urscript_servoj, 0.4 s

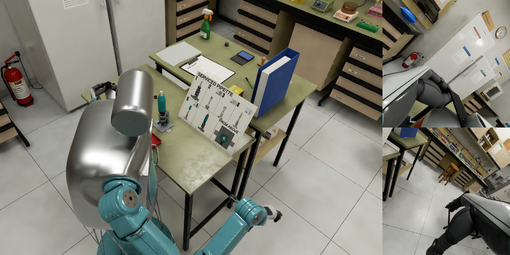R joints 50 32 -28 106 44 -89 14, 550 -199 207, 0 0 -100, 92 39 0, 96, tips 15 -12 123, 21 106 124, 4 106 125. L joints -4 -1 131 90 87 -39 17, -179 685 151, 56 83 1, 82 -56 7, 0, tips 16 -41 123, 21 -51 125, 4 -53 125. Torso joints 311. Base. Camera 231 -687 1226, 5 69 -72, 100 -3 4
servoj([0.8761, 0.5564, -0.4887, 1.8466, 0.7605, -1.5585, 0.2438]) # right
rq_move(0) # right
set_thumb([0.015, -0.012, 0.123]) # right
set_index([0.021, 0.106, 0.124]) # right
set_middle([0.004, 0.106, 0.125]) # right
servoj([-0.0781, -0.0154, 2.2942, 1.5672, 1.5235, -0.6875, 0.2992]) # left
rq_move(255) # left
set_thumb([0.016, -0.041, 0.123]) # left
set_index([0.021, -0.051, 0.125]) # left
set_middle([0.004, -0.053, 0.125]) # left
set_torso([0.311])
set_base([0.000, 0.000, 0.0000])

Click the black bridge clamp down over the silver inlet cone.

servoj([0.8791, 0.5537, -0.4910, 1.8455, 0.7585, -1.5607, 0.2452]) # right
servoj([-0.0557, -0.0197, 2.2961, 1.5367, 1.5509, -0.6911, 0.2396]) # left
rq_move(254) # left
set_thumb([0.022, -0.082, 0.096]) # left
set_index([0.018, -0.022, 0.107]) # left
set_middle([0.005, -0.037, 0.116]) # left
set_base([0.000, 0.000, -0.0001])
